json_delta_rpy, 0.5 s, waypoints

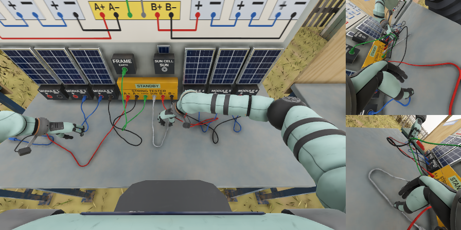R 428 30 47, 0 0 -100, 21 98 0, 18, tips 13 24 105, 18 55 105, 4 55 105. L 348 412 88, 13 6 -99, -42 91 0, 26, tips 13 -20 104, 18 -59 105, 4 -59 105. Base. Head 0 54. Camera 73 2 632, 57 0 -82, 0 -100 0

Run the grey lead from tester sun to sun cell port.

{"right": {"position": {"x": 0.1, "y": -0.7, "z": -35.2}, "grip": 0.23, "thumb": {"thumb_x": 0.1, "thumb_y": -0.3, "thumb_z": 0.0}, "index": {"index_x": 0.0, "index_y": 0.7, "index_z": -0.2}, "middle": {"middle_x": 0.0, "middle_y": 0.2, "middle_z": 0.1}}, "left": {"position": {"x": -0.1, "y": -0.3, "z": 0.2}, "grip": 0.33, "thumb": {"thumb_x": 0.1, "thumb_y": 0.2, "thumb_z": 0.0}, "index": {"index_x": 0.6, "index_y": -0.5, "index_z": 0.0}, "middle": {"middle_x": 0.5, "middle_y": 0.3, "middle_z": -0.1}}, "base": {"forward": 0.2, "left": 0.1, "turn_left": 0.0}}
